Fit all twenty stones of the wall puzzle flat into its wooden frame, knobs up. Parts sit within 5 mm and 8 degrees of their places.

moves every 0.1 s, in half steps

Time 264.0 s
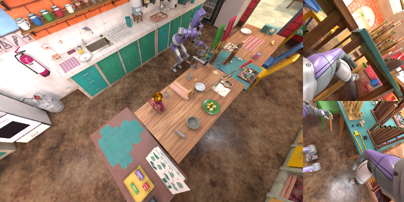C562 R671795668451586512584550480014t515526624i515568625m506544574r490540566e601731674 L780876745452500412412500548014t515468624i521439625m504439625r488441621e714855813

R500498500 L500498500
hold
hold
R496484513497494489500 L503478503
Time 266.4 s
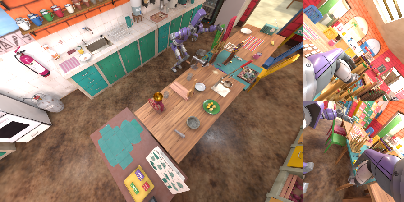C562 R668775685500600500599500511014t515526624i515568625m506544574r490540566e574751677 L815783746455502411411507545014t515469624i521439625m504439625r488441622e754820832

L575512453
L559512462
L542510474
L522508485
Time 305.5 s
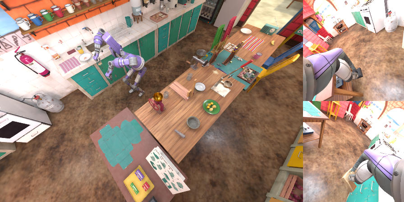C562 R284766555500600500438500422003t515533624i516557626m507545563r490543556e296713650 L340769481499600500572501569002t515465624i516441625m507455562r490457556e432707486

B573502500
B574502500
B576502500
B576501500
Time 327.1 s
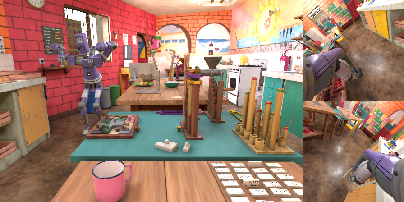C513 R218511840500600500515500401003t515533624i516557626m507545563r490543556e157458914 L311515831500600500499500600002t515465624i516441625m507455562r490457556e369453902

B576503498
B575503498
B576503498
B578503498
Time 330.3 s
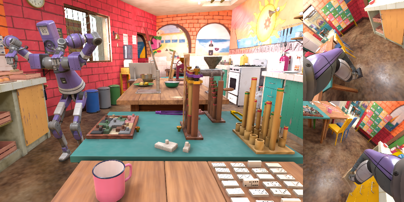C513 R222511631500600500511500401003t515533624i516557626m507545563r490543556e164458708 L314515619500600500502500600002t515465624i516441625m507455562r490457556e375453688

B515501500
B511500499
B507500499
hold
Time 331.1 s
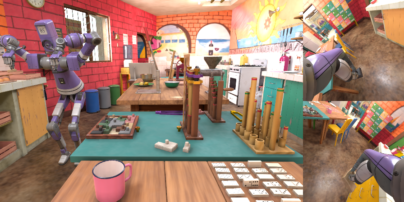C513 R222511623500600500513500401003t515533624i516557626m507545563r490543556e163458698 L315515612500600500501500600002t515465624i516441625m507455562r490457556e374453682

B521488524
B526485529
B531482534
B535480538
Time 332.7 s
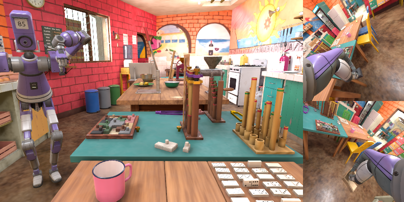C513 R264511529500600500566500425003t515533624i516557626m507545563r490543556e176458552 L347515571500600500445500584002t515465624i516441625m507455562r490457556e357453662

B566464573
B566464573
B566465572
B566465572
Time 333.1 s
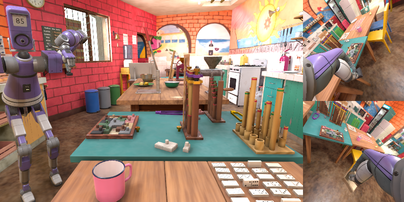C513 R296511500500600500582500443003t515533624i516557626m507545563r490543556e201458506 L366515561500600500426500568002t515465624i516441625m507455562r490457556e355453653

B563466569
B563466570
B561466568
B557468563
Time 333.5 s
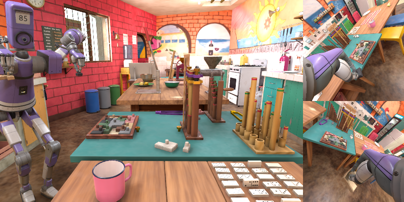C513 R328511482500600500592500461003t515533624i516557626m507545563r490543556e233458469 L384515556500600500414500551002t516465624i516441625m507455562r490457556e354453644

B554470560
B552471557
B549472555
B544475549
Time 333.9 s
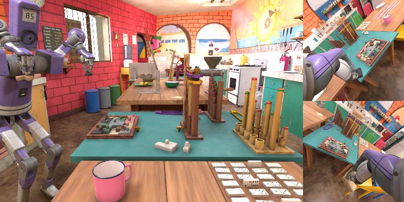C513 R357511473500600500597500477003t515533624i516557626m507545563r490543556e266458444 L400515555500600500407500536002t516465624i516441625m507455562r490457556e355453636

B541477545
Rt503512496 B536479540
B532481536
B528484532
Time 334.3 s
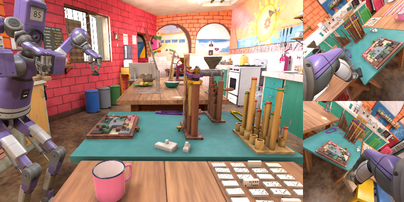C513 R377511469500600500599500488003t515533624i516557626m507545563r490543556e292458429 L410515556500600500403500525002t515465624i516441625m507455562r490457556e357453631

B523487526
B518489521
B513491515
B508494510
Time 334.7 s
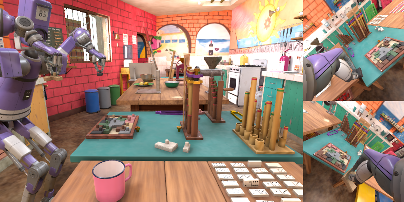C513 R390511468500600500600500496003t516533624i516557626m507545563r490543556e306458422 L417515557500600500402500518002t515465624i516441625m507455562r490457556e357453628

hold
hold
hold
L494504526500496500500
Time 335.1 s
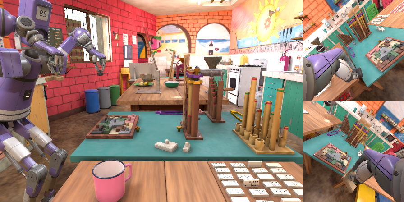C513 R391511468500600500600500497003t516533624i516557626m507545563r490543556e307458422 L417515558500600500401500517002t515465624i516441625m507455562r490457556e357453628

L488510552500490500500
L479514586500484500500
L475516610500480500500
L471520622500478500500
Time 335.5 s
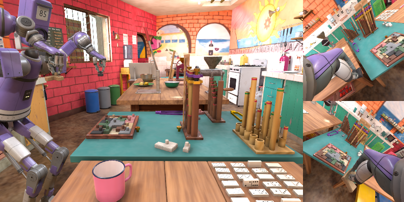C513 R391511468500600500600500497003t516533624i516557626m507545563r490543556e307458422 L413518574500600500400500506002t516465624i516441625m507455562r490457556e349464641

L471522624502476500500
L475520602502480500500
L482514576502486502500
L486512566502488502500e544684498
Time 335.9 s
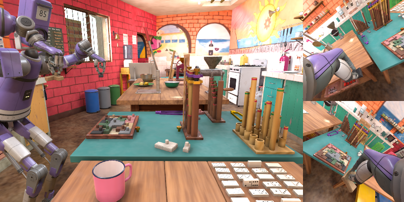C513 R391511468500600500600500497003t516533624i516557626m507545563r490543556e307458422 L407521595501600499400501493002t516465624i516441625m507455562r490457556e346500655

Rt501512497 L484514574504486502500e526656484
L477520602504480502500t500489496e484628484
L471522622502478502500e446598490
L467524630502476502500e422568498
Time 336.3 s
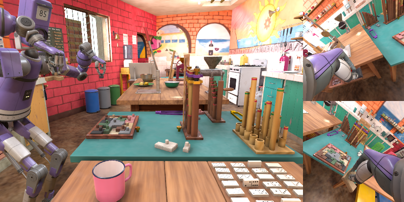C513 R391511468500600500600500497003t515533624i516557626m507545563r490543556e307458422 L404525611500600499402500483002t515465624i516441625m507455562r490457556e345530651

L467524634504474502500e414548499
L469522632504474500500e416532497
L471522630502476500500e430530492
L471526628502480500500e448532486
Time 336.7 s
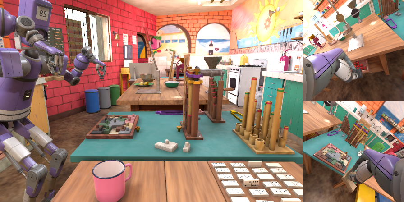C513 R391511468500600500600500497003t515533624i516557626m507545563r490543556e307458422 L397530638500600499406500466002t515465624i516441625m507455562r490457556e328539650

L477532606504492500500
L498538534504522500500
L518538462502546500500
L531530414502554500500t503488497
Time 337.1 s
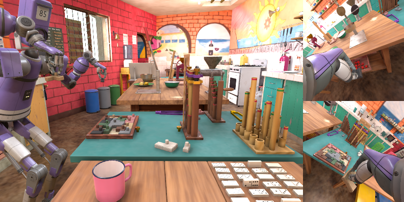C513 R391511468500600500600500497003t515533624i516557626m507545563r490543556e307458422 L395538650500600500403500475002t514465624i516441625m507455562r490457556e323546646

L533524394502554500500
L533520386500554500500
L533520384498554500500
L533518388498552500500
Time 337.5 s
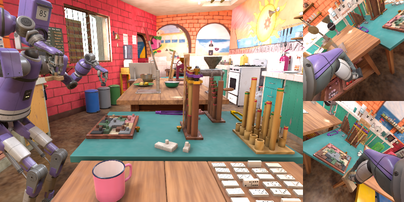C513 R391511468500600500600500497003t515533624i516557626m507545563r490543556e307458422 L402543627500600501401499515002t516465624i516441625m507455562r490457556e327545647

L535518386500554500500
L535518386498554498500
L533518388498552498500
L535518384498554498500
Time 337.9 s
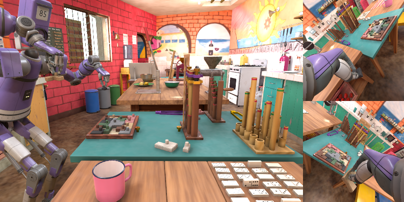C513 R391511468500600500600500497003t515533624i516557626m507545563r490543556e307458422 L409547606500600501412499547002t516465624i516441625m507455562r490457556e336536650

L531516396498548500500
L522512426498534500500
L514506456498520498500
L510504474498514498500e516458504
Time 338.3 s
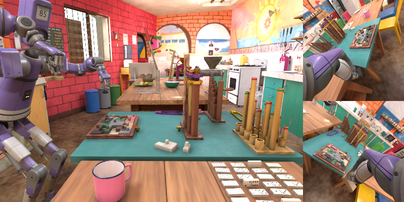C513 R391511468500600500600500497003t515533624i516557626m507545563r490543556e307458422 L415550587500600501431499572002t516465624i516441625m507455562r490457556e346518654

L510504478498512500500e528538484
L510504470498514500500e540580470
L512504464498514500500
L510504468500514500500
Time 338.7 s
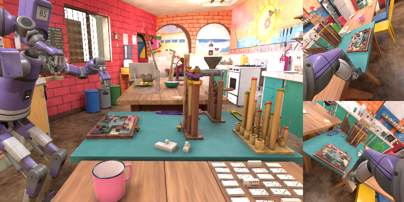C513 R391511468500600500600500497003t515533624i516557626m507545563r490543556e307458422 L417552581500600500438500579002t516465624i516441625m507455562r490457556e353527650

L514508450500524500500
L524514418500538498500
L533518390500550498500
L533518386500552500500
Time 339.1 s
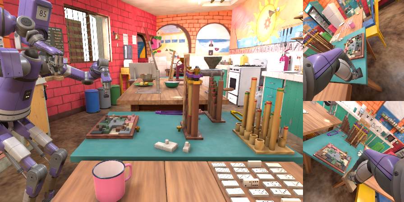C513 R391511468500600500600500497003t515533624i516557626m507545563r490543556e307458422 L422554565500600500460500592002t516465624i516441625m507455562r490457556e369538637

L527518380500542500500
L519518380500522498500t501488496
L507518386498492498500
L491518402498462500500
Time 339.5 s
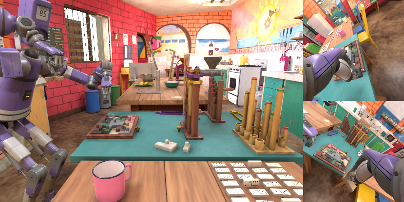C513 R391511468500600500600500497003t515533624i516557626m507545563r490543556e307458422 L427558543500600501479499598002t516465624i516441625m507455562r490457556e384544616

L478514422498440500500
L474510440498432498500
L472508454498432498500
L472506462498430500500
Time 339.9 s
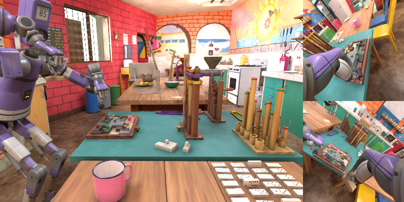C513 R391511468500600500600500497003t515533624i516557626m507545563r490543556e307458422 L423561527500600500441500580002t516465624i516441625m507455562r490457556e386550606

L472504470500430500500
L470504472500430500500
L474504476500436500500
L474504478500440500500e510506434
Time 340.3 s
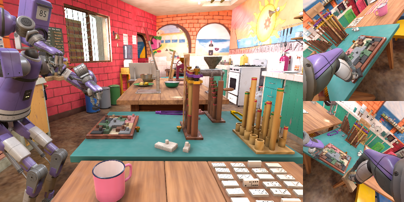C513 R391511468500600500600500497003t515533624i516557626m507545563r490543556e307458422 L416562520500600500407500536002t516465624i516441625m507455562r490457556e387554592

L478502484500452500500e532464466
L484502488500464500500e550428494
L494502496502476500500e542432504
hold
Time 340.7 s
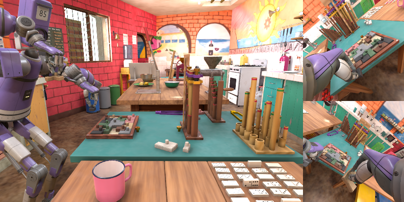C513 R391511468500600500600500497003t515533624i516557626m507545563r490543556e307458422 L413563517500600500400500509002t516465624i516441625m507455562r490457556e395544588

hold
hold
R500494500 L500492500
R498480500e496482502 L500480500e500482500
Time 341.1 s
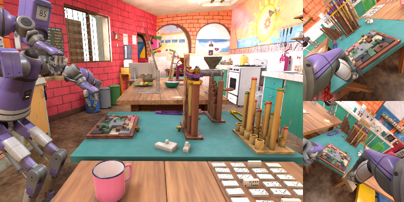C513 R391511468500600500600500497003t515533624i516557626m507545563r490543556e307458422 L413563517500600500400500508002t516465624i516441625m507455562r490457556e395543588

R498462500e494464504 L500462500e496466500
R498448502500500498500e494452506 L500450500e494458498
R500442502e494450508 L500442500500500498500e494456496
R500450500e496452506 L500450500e492460496
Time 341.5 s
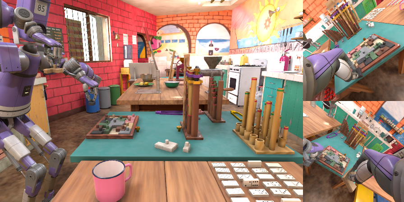C513 R391501468501600500600499497003t515533624i516557626m507545563r490543556e306449423 L413553517500600500400500508002t516465624i516441625m507455562r490457556e394535588

R500452498e496450506 L500452500e490462498
R500456500e496450506 L500456500e488464498
R500456500e498450506 L500456500e488466498
R500464500e500452504 L500464500e484470500
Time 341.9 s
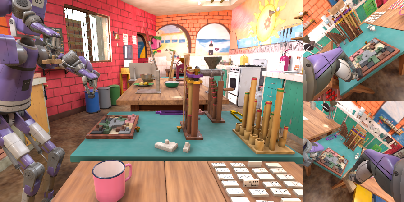C513 R391492468501600500600499497003t515533624i516557626m507545563r490543556e305439424 L413544517501600500400501508002t516465624i516441625m507455562r490457556e392527587

R502482500500500502500e504462502 L498482500500500502500e482480502
L498498500
hold
hold
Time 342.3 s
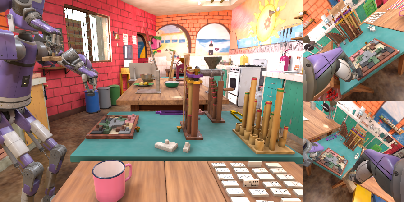C513 R391489468500600500600500497003t515533624i516557626m507545563r490543556e306434424 L413541517500600500400500508002t516465624i516441625m507455562r490457556e390525587

hold
hold
R500498500 B503501500
B512504497
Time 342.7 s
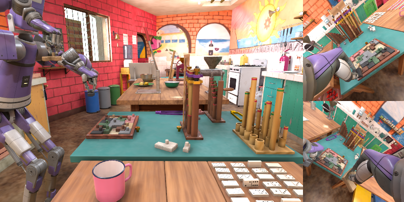C513 R391489468500600500600500497003t515533624i516557626m507545563r490543556e306434424 L413541517500600500400500508002t516465624i516441625m507455562r490457556e390525587

B524508492
B537513488
B548517485
B556520482
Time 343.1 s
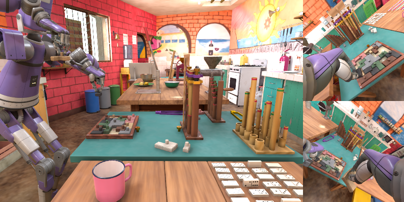C513 R404489468500600500600500494003t515533624i516557626m507545563r490543556e318434427 L427541516500600500401500511002t516465624i516441625m507455562r490457556e407525587

B558520481
B559521481
B555519482
B548517484
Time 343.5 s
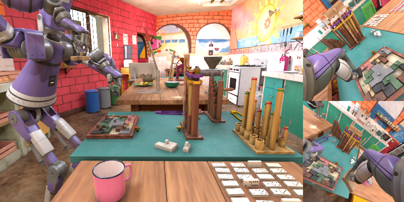C513 R427489466500600500599500488003t515533624i516557626m507545563r490543556e337434430 L452541513500600500401500517002t516465624i516441625m507455562r490457556e435525585

B537513488
B524509492
B512504496
hold
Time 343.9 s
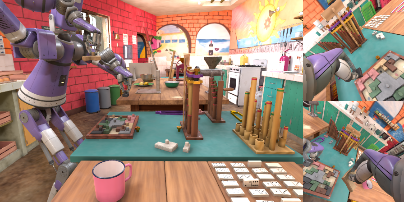C513 R437489465500600500599500486003t515533624i516557626m507545563r490543556e347434431 L464541511500600500402500519002t516465624i516441625m507455562r490457556e449525583

hold
hold
hold
hold
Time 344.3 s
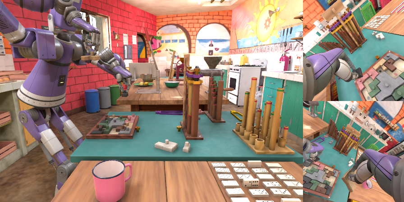C513 R436489465500600500599500486003t515533624i516557626m507545563r490543556e346434431 L463541511500600500402500519002t516465624i516441625m507455562r490457556e448525583

hold
hold
L500520482500494500500
L502544462500490500500
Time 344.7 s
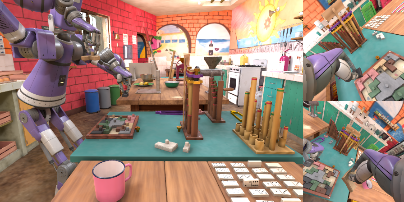C513 R436489465500600500599500486003t515533624i516557626m507545563r490543556e346434431 L463542510500600500402500518002t516465624i516441625m507455562r490457556e448525582

L502572438500484500500e484518450
L504590424500478500500e486510438
L504596424498478498500e478514436
L504592436498480498500e470522442
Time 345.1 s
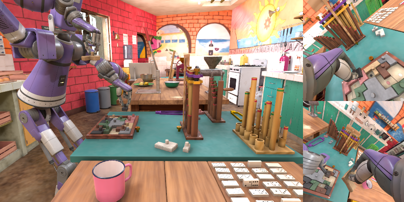C513 R436489465500600500599500486003t515533624i516557626m507545563r490543556e346434431 L465560495500600501400500504002t516465624i516441625m507455562r490457556e445529570

L500578458e472522462
L500558482498494500500e482518486
L500530496
L500510500
